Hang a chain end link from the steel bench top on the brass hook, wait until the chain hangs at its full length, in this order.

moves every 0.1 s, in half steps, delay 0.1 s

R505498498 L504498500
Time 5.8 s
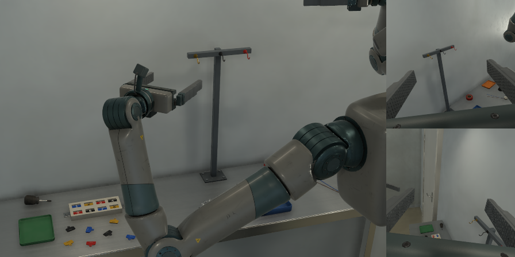C527 R581595659400507507507504600128e668656704 L493635593540507591592498460128e491708511

L506504501499500502500
L509516504498500504497
L517536510498500510500
L525562518496500518496
L534588527494500523500
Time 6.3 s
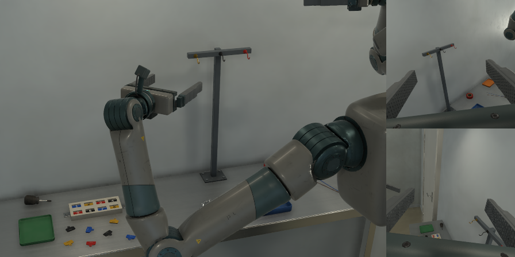C527 R581595659400507507507504600128e668656704 L494638594540508591592499460125e492710511

L540608534491500529497
L544622538490500533500
L545628540489500534496
L544630542489500534500
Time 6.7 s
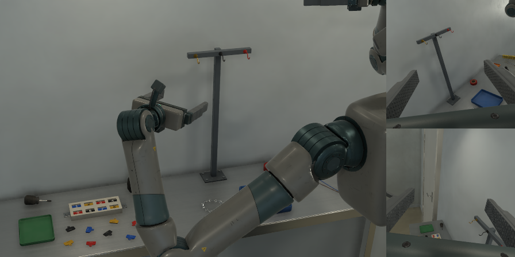C527 R581595659401507507507504600128e668656704 L499654600538518591591511460118e497719512

L544630542488500532496
L544630544488500532500
L544630544487500529496
L545630547487500529500
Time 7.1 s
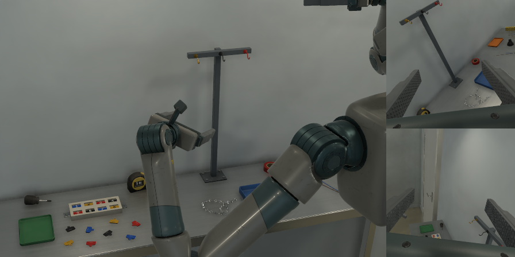C527 R581595659400507507507504600128e668655704 L506676607533530589588525459110e506730513

L543628550485500528496
L542626552486500526500
L540624556487500525495
L540622558486500522500
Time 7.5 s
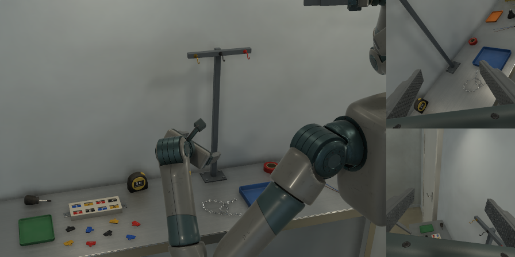C527 R581595659401507507507504600128e668655704 L512698616527542587583535457102e515739513

L540620562484500521495
L540618567483502519500
L540616571482502516495
L538612575479502512500e520528557
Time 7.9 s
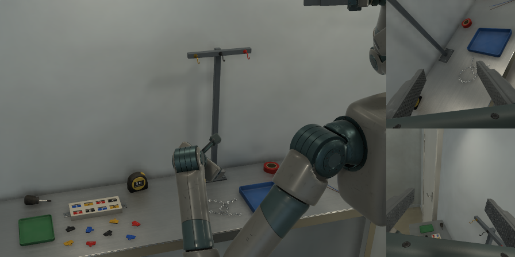C527 R581595659401507507507504600128e668655704 L518718626522552582578541453092e522745516

L539610579478504510494e514526570
L539606584475506506500e506522584
L540604586472508503494e501516595
L541598589470508499500e495510608
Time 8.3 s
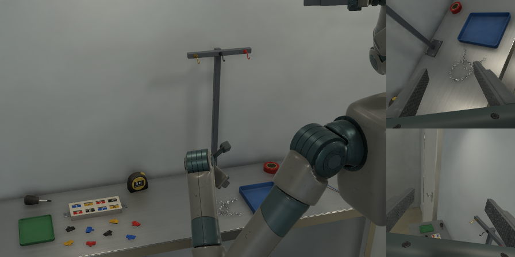C527 R581595659401507507507504600128e668655704 L524737639521563575574540446081e525749526

L542594592467508496494e493504620
L541592593465510495500e493498631
L542590596463512494494e496492639
L541586593461514493500e501486643
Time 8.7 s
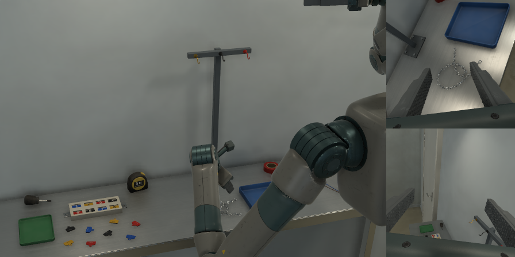C527 R581595660401507507507504600128e668655704 L531753654526575561572528436069e525751544

L543580590459516492497e506478646
L539570579464514492500
L534558566469512495500
L525538547477508496500
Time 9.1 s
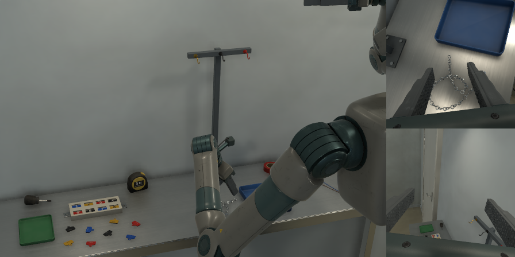C527 R581595660401507507507504600128e668655704 L537767670534585541567509426060e525748567

L515520525
hold
hold
L501498498
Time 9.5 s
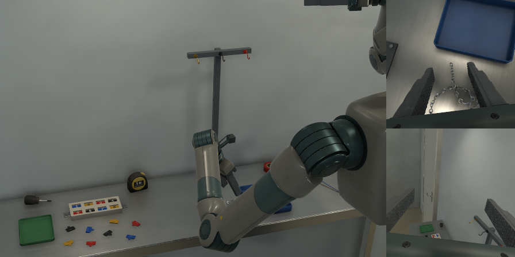C527 R582595660400507507507504600128e668655704 L540773676537588531564500423060e526745577

hold
hold
hold
L503496499
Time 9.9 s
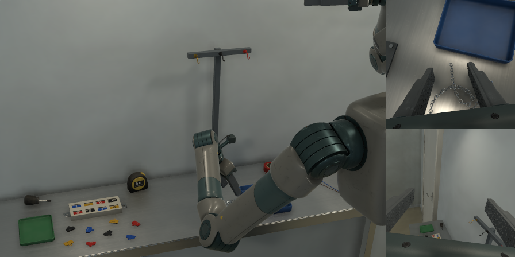C527 R582595660400507507507504600128e668655704 L540773676537588531564500423060e526746577

hold
hold
hold
L501498498500502500493
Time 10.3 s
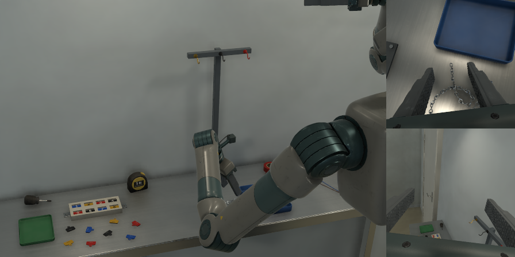C527 R582595660400507507507504600128e668655704 L540773676537588531564500423060e526746577

L503504499
L505512502500500500481
L512526508
L519538511500498500483
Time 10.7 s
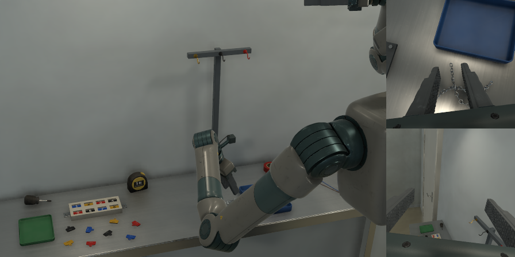C527 R581595660400507507507504600128e668655704 L540773676537588531564500423034e526745577

L520546514e525514507
L518546513
L514532508
hold
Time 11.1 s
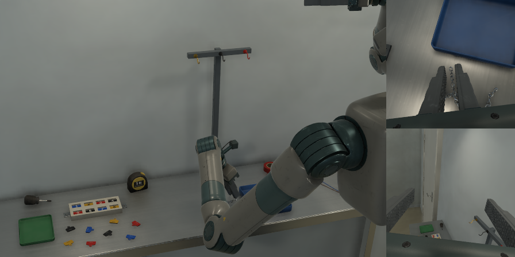C527 R582595660400507507507504600128e668655704 L543780678537588531564500423017e529748577

hold
hold
hold
hold
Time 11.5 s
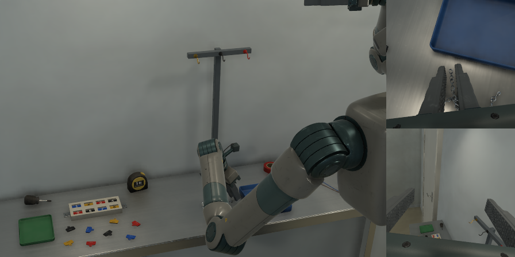C527 R582595660400507507507504600128e668655704 L544783679537588531564500423017e530748577

L502502501500504500500
L502504501500506500500
L502506501503506499500
L500508500
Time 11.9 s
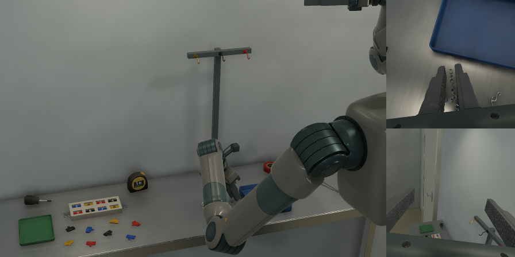C527 R582595660400507507507504600128e668655704 L544783679538588530563500422017e530748578

L501508498500502500500
L501506498
L501506498
L501506498
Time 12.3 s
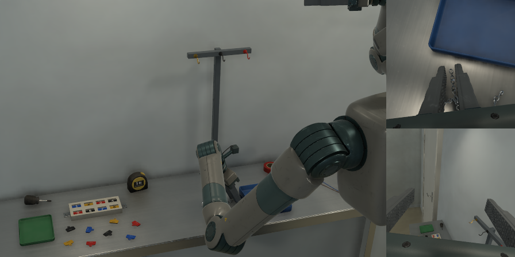C527 R582595660400507507507504600128e668655704 L544785679538587530562500421017e530748578

L501506498
L501498498
hold
hold
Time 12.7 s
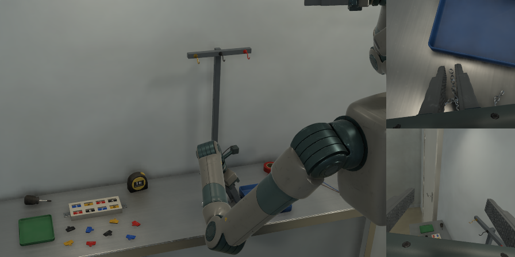C527 R582595659400507507507504600128e668655704 L544785679538587530562500421017e530748578

hold
hold
hold
L501494498
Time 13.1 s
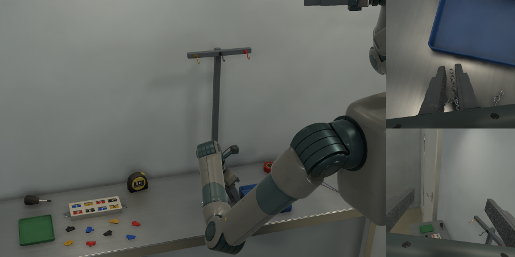C527 R582595660400507507507504600128e668655704 L544785679538587530562500421017e530748578

L501492498500500500483
hold
hold
hold
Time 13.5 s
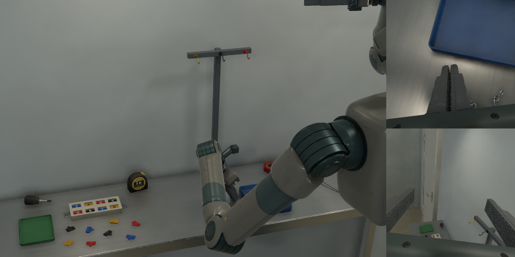C527 R582595660400507507507504600128e668655704 L544784679538587530562500421001e530748578

hold
hold
L501490498502498501500
L498482499504496500500
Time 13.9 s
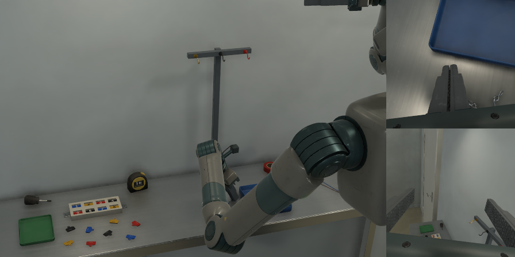C527 R582595660400507507507504600128e668655704 L544784679538587530562500421002e530748578

L494462499509492500500
L488442501513486500500
L481414502519480502500e497506479
L476394504523474502500e499508478
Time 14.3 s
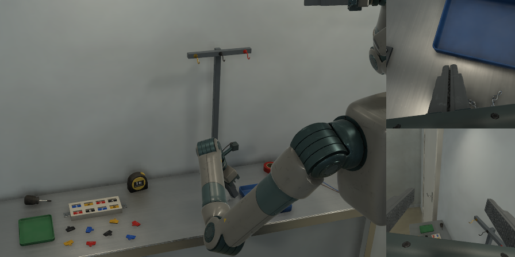C527 R582595660400507507507504600128e668655704 L543779680537586535565503424002e529748576

L472376505528470502500e500506480
L469368506531468499500e499504484
L469362506532466497500e501504489
L469364506532468497500e503502499
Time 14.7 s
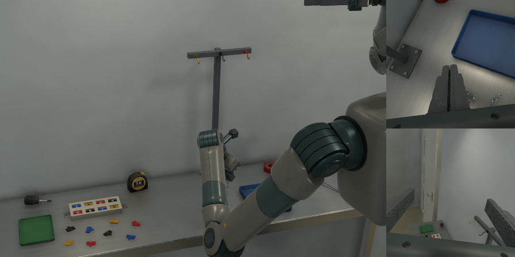C527 R582595660400507507507504600128e668655704 L539761681529580552576514436002e529749572

L471362506531468494500e504500506
L470362508532470493500e505498513
L467358509535470492500e506496520
L465356508535470490500e508496526
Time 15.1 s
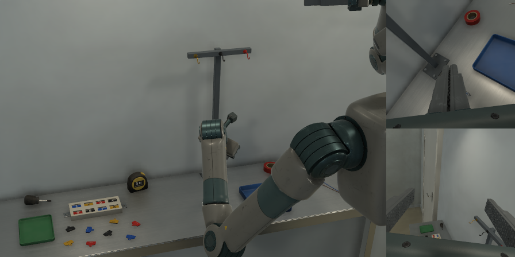C527 R581595660400507507507504600128e668655704 L533738682520568570586522455002e529749572

L461352509537470491500e508494530
L459350508539472491500e508492536
L455348506541472492500e506490540
L455346506544474491500e509488544
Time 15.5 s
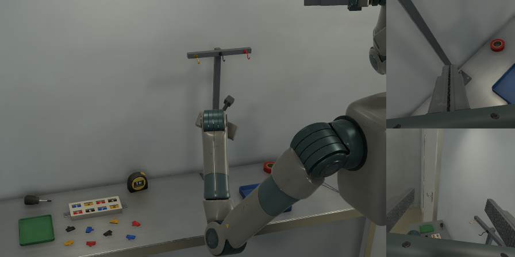C527 R581595660400507507507504600128e668655704 L527715683510552585594524475002e530748577

L454344505544474491500e509484548
L452344504545476494500e510482551
L454350505542478495500e510478555
L456360509540480494500
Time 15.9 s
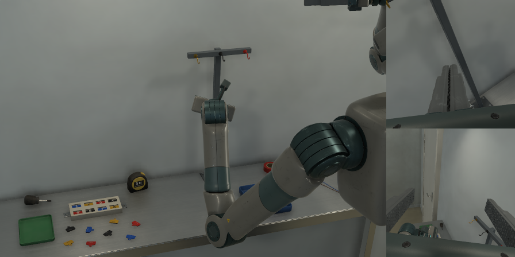C527 R581595660400507507507504600128e668655704 L519690685498530596597524495002e531746584

L463376514531484494500
L470396517523488497500
L480420519513492500500
L486444520507496499500
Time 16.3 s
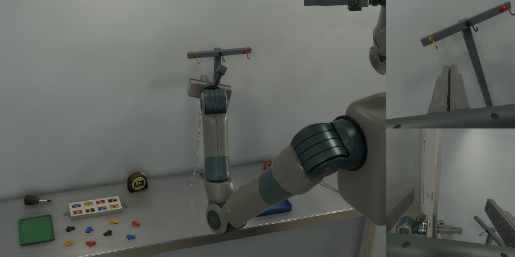C527 R582595660400507507507504600128e668655704 L512669687489511599597521508002e531740593

L494466513
L498482505
hold
hold
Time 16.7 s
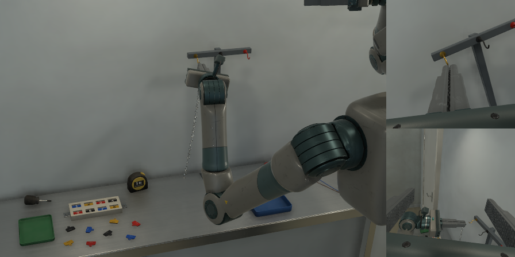C527 R582595660400507507507504600128e668655704 L510662690488509599597520510002e529736598

hold
hold
hold
hold
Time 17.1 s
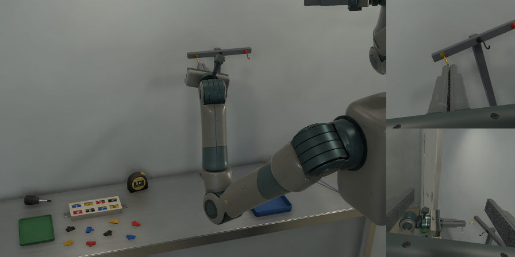C527 R582595660400507507507504600128e668655704 L510662690488508599597520510002e529736599

L503498497
hold
hold
hold
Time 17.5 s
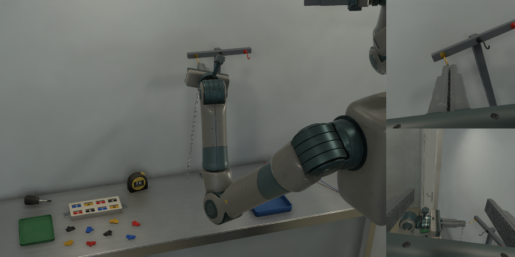C527 R582595660400507507507504600128e668655704 L510662690488508599597520510002e529736599

hold
hold
hold
hold
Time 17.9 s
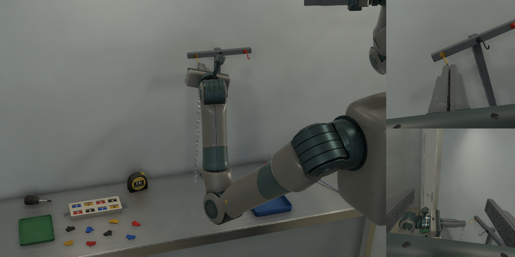C527 R582595660400507507507504600128e668655704 L510662690488508599597520510002e529736599

hold
hold
hold
hold
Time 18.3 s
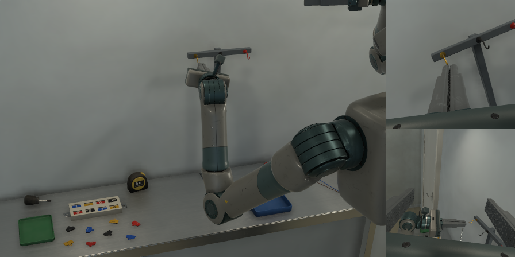C527 R582595660400507507507504600128e668655704 L510662690488508599597520510002e529736599

hold
hold
hold
hold
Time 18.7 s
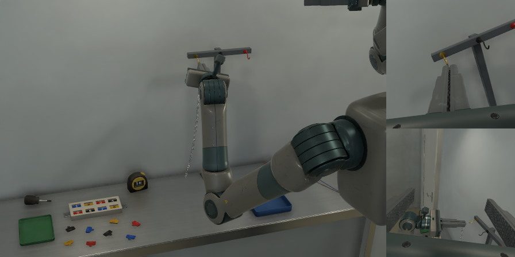C527 R582595660400507507507504600128e668655704 L510662690488508599597520510002e529736599

hold
hold
hold
hold
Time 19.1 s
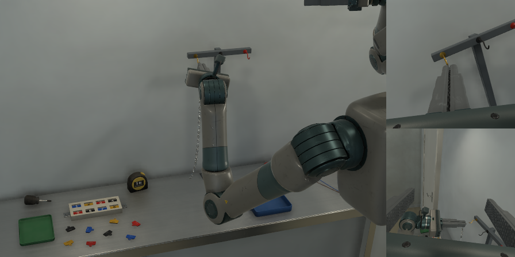C527 R582595660400507507507504600128e668655704 L510662690488508599597520510002e529736599

hold
hold
hold
hold
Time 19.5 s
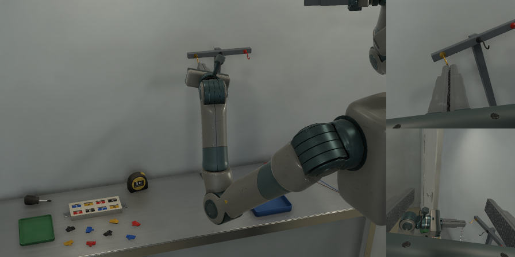C527 R582595660400507507507504600128e668655704 L510662690488508599597520510002e529736599

hold
hold
hold
hold
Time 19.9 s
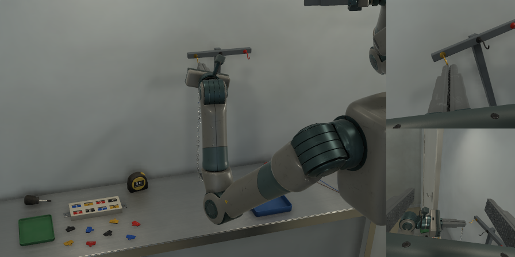C527 R582595660400507507507504600128e668655704 L510662690488508599597520510002e529736599

hold
hold
hold
hold
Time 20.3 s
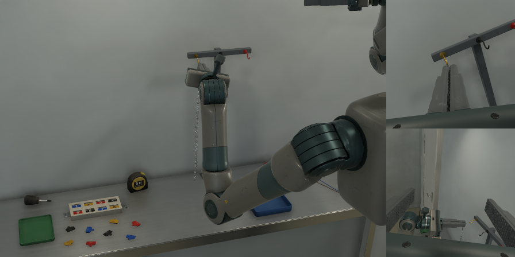C527 R582595660400507507507504600128e668655704 L510662690488508599597520510002e529736599

hold
hold
hold
hold
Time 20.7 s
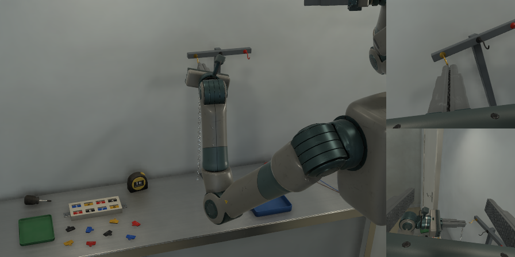C527 R582595660400507507507504600128e668655704 L510662690488508599597520510002e529736599

hold
hold
hold
hold
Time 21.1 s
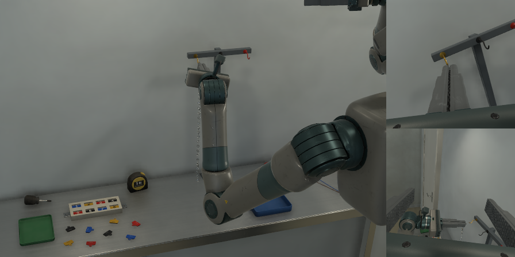C527 R582595660400507507507504600128e668655704 L510662690488508599597520510002e529736599

hold
hold
hold
hold
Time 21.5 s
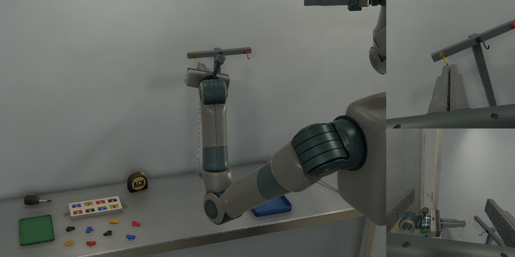C527 R582595660400507507507504600128e668655704 L510662690488508599597520510002e529736599

hold
hold
hold
L501494498
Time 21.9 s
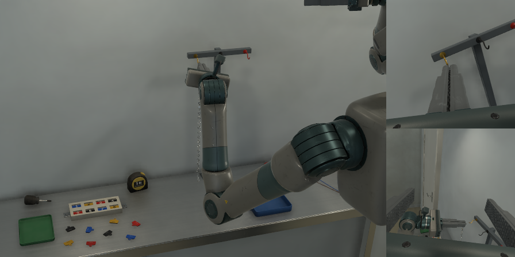C527 R582595660400507507507504600128e668655704 L510662690488508599597520510002e529736599

L502492501
L501488503
L501486503
L500484504
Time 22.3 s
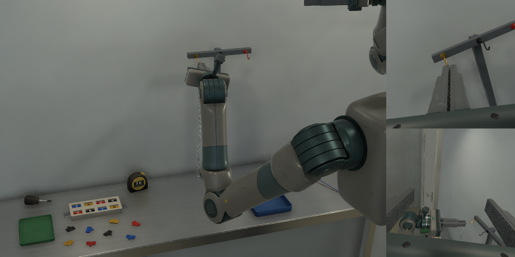C527 R582595660400507507507504600128e668655704 L510661690488509599597520510002e529736599

L500484504
L499486506
L499488506
L498492508
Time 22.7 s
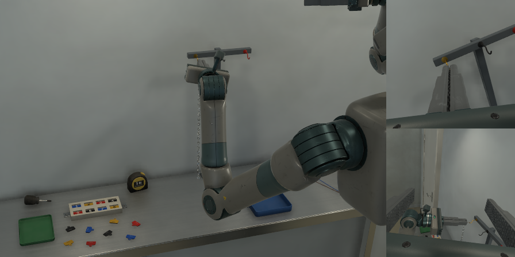C527 R582595660400507507507504600128e668655704 L510659691488509599597520510002e528734601

L498494508
L498496508
L500500504
L501502503502500501500
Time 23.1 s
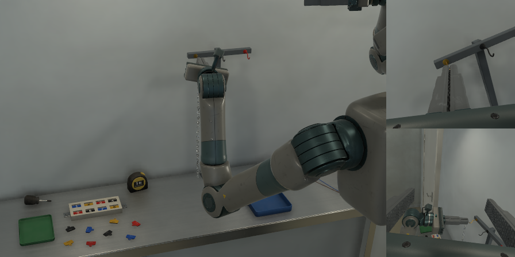C527 R582595660400507507507504600128e668655704 L509658693488509599597520510002e528733602

L502504501504500502500
L500504500506500501500e519516498
L500502500508498502500
L500502500513498501500
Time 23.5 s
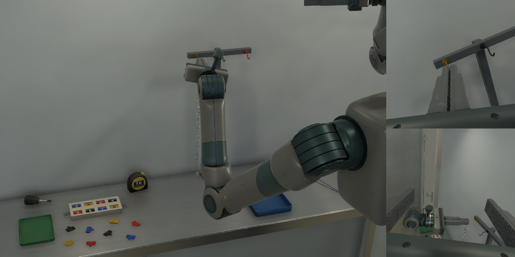C527 R582595660400507507507504600128e668655704 L509659694488507599597520511002e529734601

L503502499514498502500
L503502499517500501500
L501500498517498501500
L501502498517498501500
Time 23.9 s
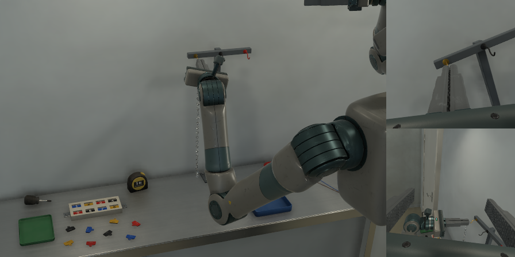C527 R582595660400507507507504600128e668655704 L509660694487500599597520513002e533738599

L501502498514498502500
L501502498514498502500
L501502498513500501500
L501502498511500501500
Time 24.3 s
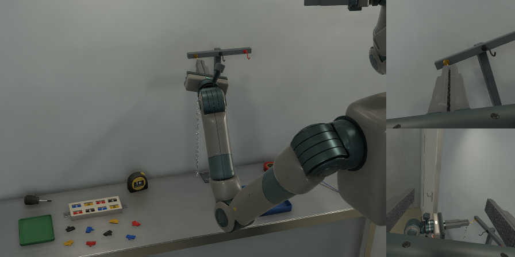C527 R582595660400507507507504600128e668655704 L509660694486491599597520516002e538743597

L501502498506500501500
hold
L502504496
hold
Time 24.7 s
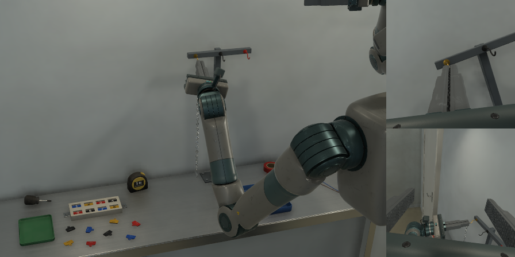C527 R582595660400507507507504600128e668655704 L509661694486486598597520517002e540745595

hold
L502498496500500500500
hold
hold
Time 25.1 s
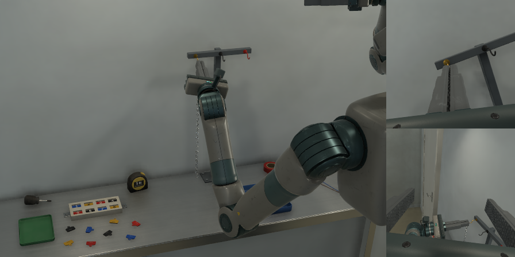C527 R582595660400507507507504600128e668655704 L509661694486486598597520517002e540745595

hold
hold
hold
L502498496498500499513
